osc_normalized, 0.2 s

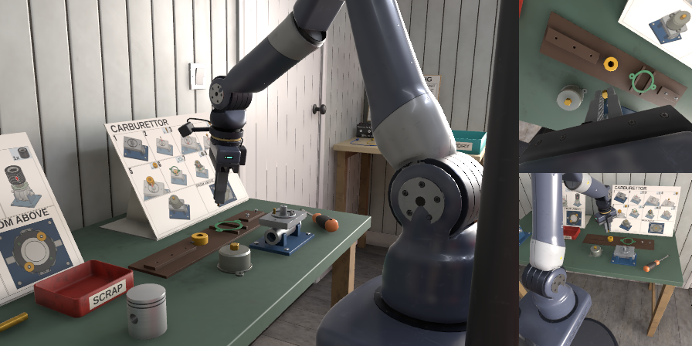R 534 -29 124, 17 -1 -99, 79 -60 14, 11. Base. Camera -160 664 382, 63 -75 -21, -77 -64 0

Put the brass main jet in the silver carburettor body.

[-0.143, -0.226, 0.145, -0.063, -0.002, 0.230, 1.00, 0.000, 0.000, 0.000]
